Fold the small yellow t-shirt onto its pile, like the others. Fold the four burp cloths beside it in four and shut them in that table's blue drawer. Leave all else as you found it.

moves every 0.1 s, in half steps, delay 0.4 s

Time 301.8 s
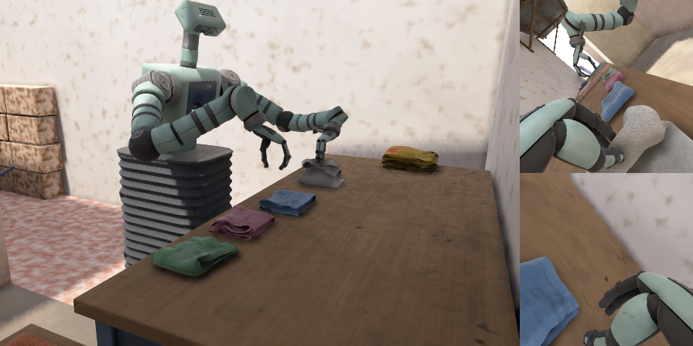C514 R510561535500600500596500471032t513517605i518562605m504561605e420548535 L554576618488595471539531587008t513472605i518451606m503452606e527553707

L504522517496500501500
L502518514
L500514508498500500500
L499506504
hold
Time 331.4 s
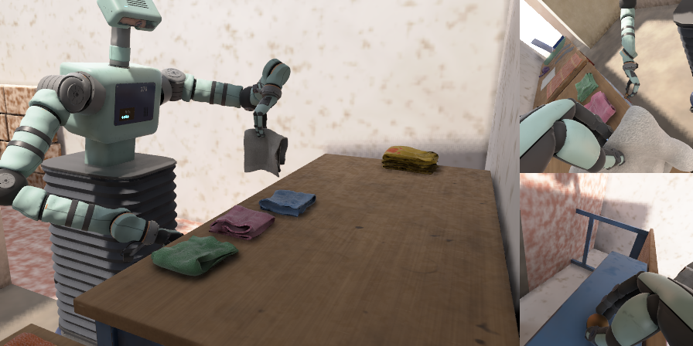C514 R454622515578550464542500591018t514522605i517551605m504553606e346568495 L501546580504600508541491591008t512474606i518452607m503453606e490525661

Rt500501500i500500499m500499500
Rt500499500i500502500m500501500
Rt500498500i500503500m500502500
Rt500498500i500503501m500502500
Rt500497500i500503500m500503500
Rt500493500i500508501m500508500
R499496502t500491500i500512501m500511500
Rt499494500i500511501
Ri500507500
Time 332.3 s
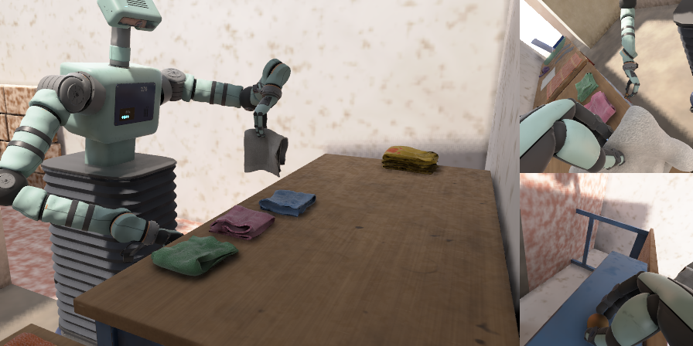C514 R454622515578550464542500591021t514520605i517552605m503555605e346568495 L501546580504600508541491591008t512474606i518452607m503453606e490525661

Ri500504500
hold
hold
hold
hold
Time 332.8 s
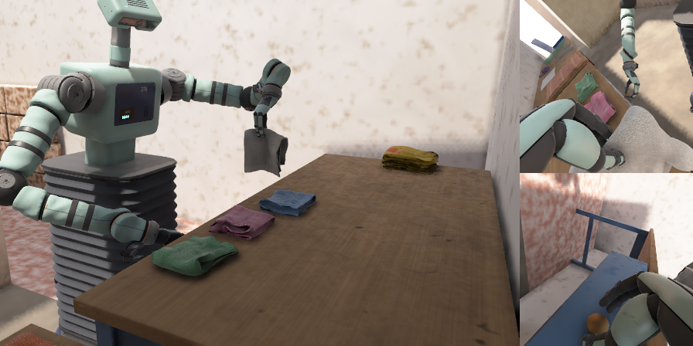C514 R454622515578550464542500591040t513512605i518565606m503566606e346568495 L501546580504600508541491591008t512474606i518452607m503453606e490525661

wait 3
R498496500498500499500
R498498500496500493500
R499498502495500489500
R499498502492500485500
R499500502492500484500
R500500500494500483500
R504500499494500485500
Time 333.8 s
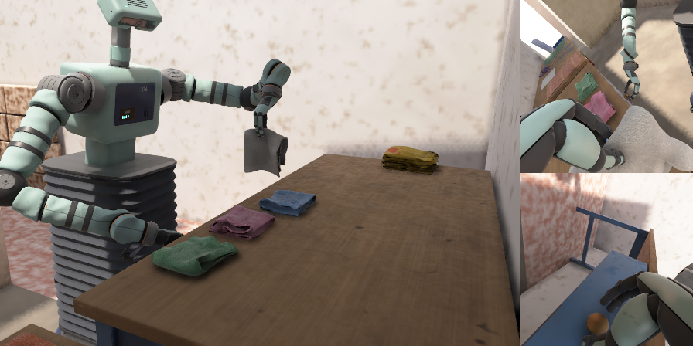C514 R454622515580547463542500591042t513512605i518567606m503567606e345568496 L501546580504600508541491591008t512474606i518452607m503453606e490525661

R511500495495500487500
R515498494496500491500
R513496495497500495500
R509496496497500497500
hold
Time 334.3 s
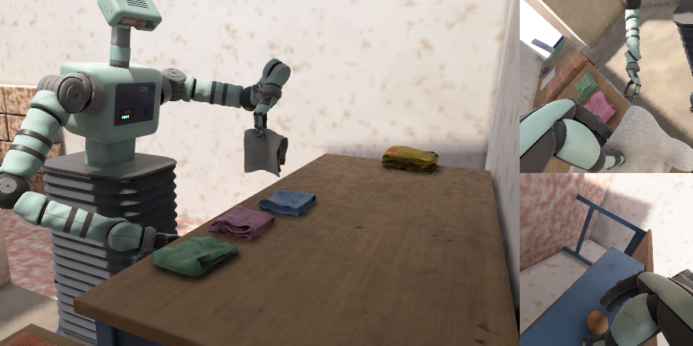C514 R455622515586533460542500591042t513512605i518567606m503567606e344572500 L501546580504600508541491591008t512474606i518452607m503453606e490525661

R500498500
hold
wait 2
Rt500502500i500499500m500499500
Rt500506500i500495500m500495500
hold
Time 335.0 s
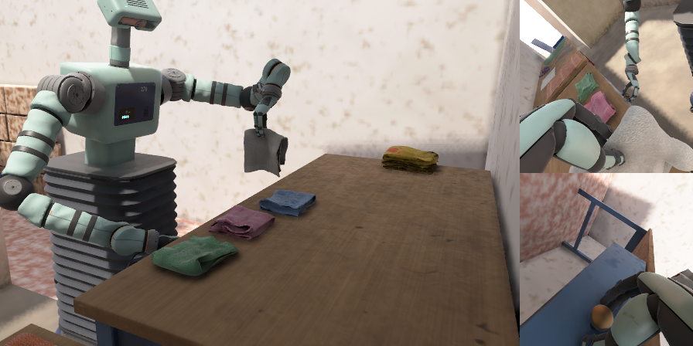C514 R458622513587528460542500591042t513512605i518567606m503567605e347573500 L501546580504600508541491591008t512474606i518452607m503453606e490525661

Rt500505500i500494500m500495500
Rt500505500i500494500m500495500
Rt500505500i500494500m500495500
Rt500505500i500493500m500495500
Rt500505500i500493500m500495500
Rt500505500i500493500m500495500
Rt500500499i500493500m500495500
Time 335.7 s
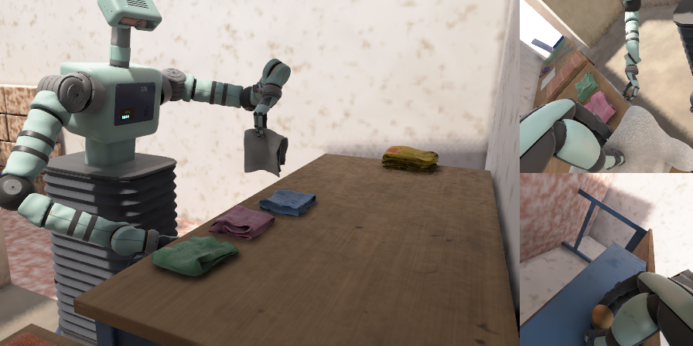C514 R458622513587528460542500591028t513519605i518559606m503561605e347573500 L501546580504600508541491591008t512474606i518452607m503453606e490525661

Ri500496499m500495500
Ri500498499m500495500
Rm500495500
Rm500495500
Rm500495500
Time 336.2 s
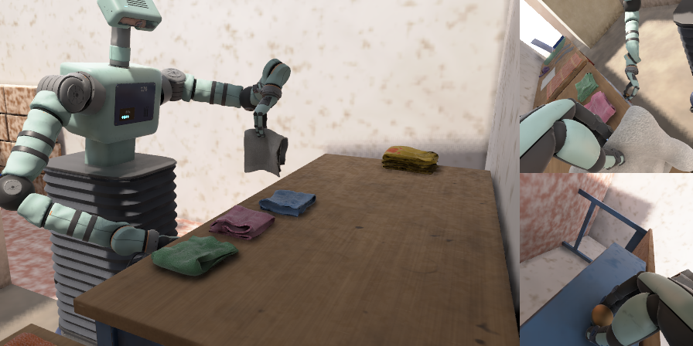C514 R458622513587528460542500591018t513522605i518551606m503554605e347572500 L501546580504600508541491591008t512474606i518452607m503453606e490525661

Rm500495500
Rm500495500
Rm500495500
Rt501509498i500493497m500499499
Rt502524492i499483493m500496497
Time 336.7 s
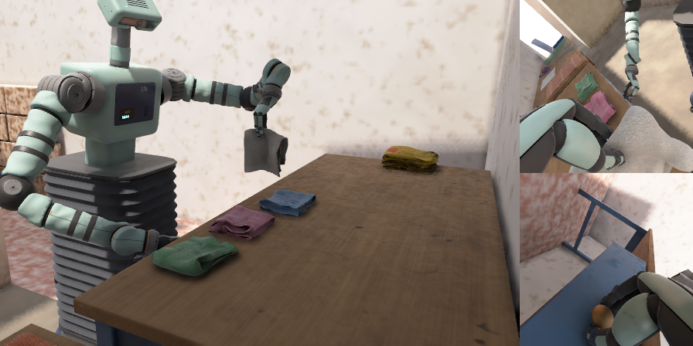C514 R458622513587528460542500591015t513521604i518551606m504547605e347573500 L501546580504600508541491591008t512474606i518452607m503453606e490525661

Rt504536483i499475487m501492494
Rt503528488i499481491m500493496
Rt504526489i499482492
Rt504529487i500481491m500492496
Rt506532484i500478489m501491496
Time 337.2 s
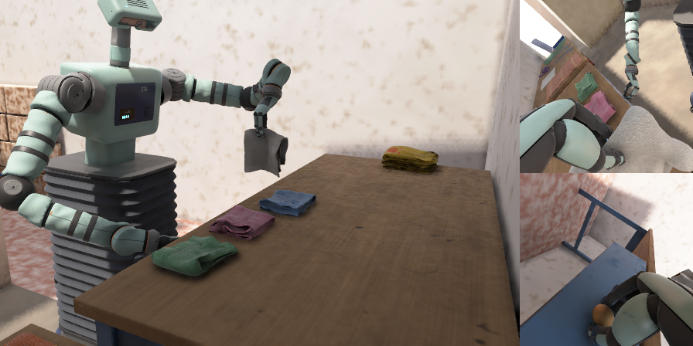C514 R458622513587528460542500591008t512525603i518549605m504543604e347573500 L501546580504600508541491591008t512474606i518452607m503453606e490525661

Rt505533482i499477487
hold
hold
hold
hold
hold
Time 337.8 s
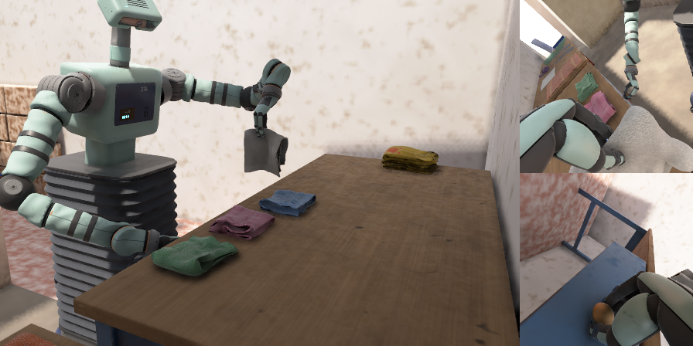C514 R459622513588527460542500591006t513527603i517547604m504542603e348572499 L501546580504600508541491591008t512474606i518452607m503453606e490525661

hold
hold
hold
hold
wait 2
R493498506
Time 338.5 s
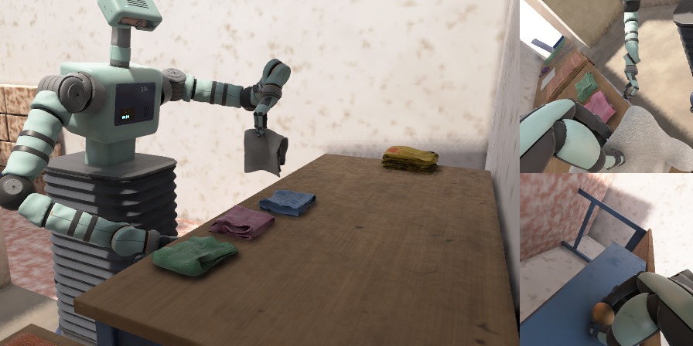C514 R459622513588527460541500591005t512527603i518547604m504542602e348572499 L501546580504600508541491591008t512474606i518452607m503453606e490525661

R489498507
R488498509
R486498510
R484498510
R482498511
R482498511
hold
Rt506533482m501493497
hold
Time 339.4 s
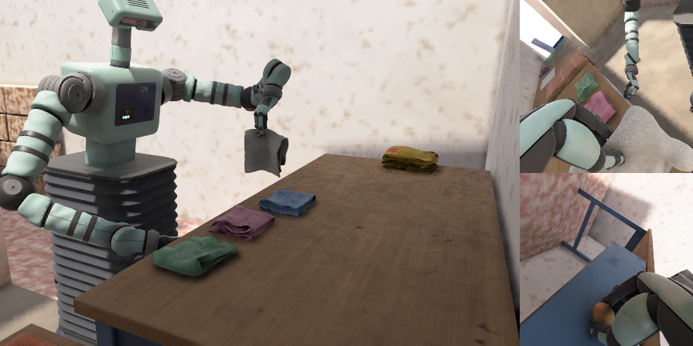C514 R458622513588527460541500591006t512527603i518547604m503542603e347572500 L501546580504600508541491591008t512474606i518452607m503453606e490525661

hold
hold
R480500511500502502500
R473500515
R464500520
R458500521
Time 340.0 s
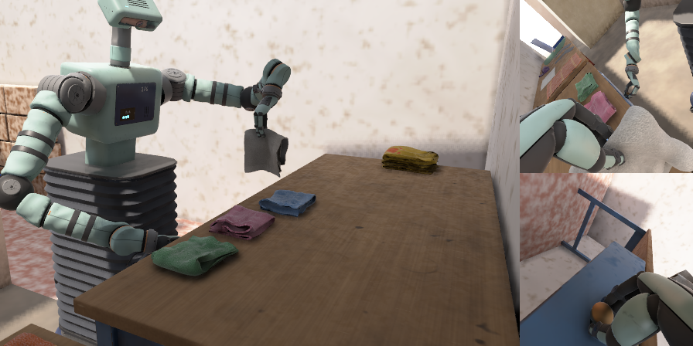C514 R457622513588527460541500591006t513527603i518547604m505542603e346572500 L501546580504600508541491591008t512474606i518452607m503453606e490525661

R456500523
R456500521e469498510
R456500521
R458500521
R458500521
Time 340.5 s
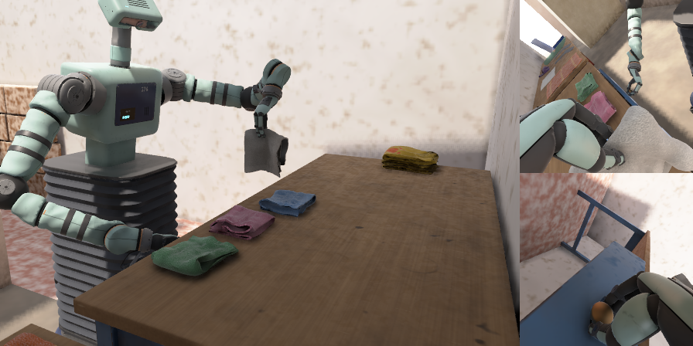C514 R452622516588526460542500591006t514527603i518547604m505542603e341572502 L501546580504600508541491591008t512474606i518452607m503453606e490525661

R456500521
R454500522
R456500521
R456500521
R456500521
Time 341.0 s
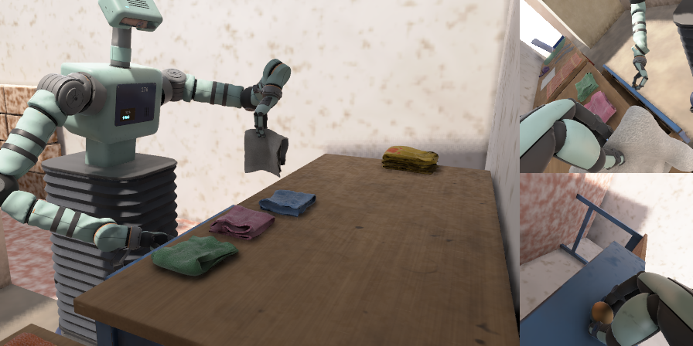C514 R444622520588526460542500591006t514527603i518548604m505542603e334571504 L501546580504600508541491591008t512474606i518452607m503453606e490525661

R456500521
R456500521t504533482i498477488m499494498
R455500520
R455500520
R458498521i498475486m500499500
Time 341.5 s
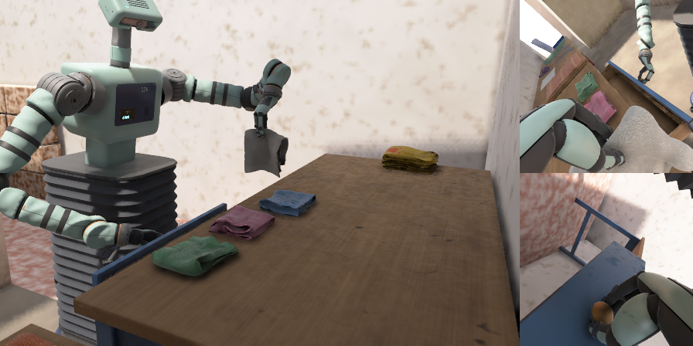C514 R435622524588526460542500591005t514527603i518548604m505542603e326570508 L501546580504600508541491591008t512474606i518452607m503453606e490525661

R456498523
R456498523m500502501
R456498521
R456498521
R456498523
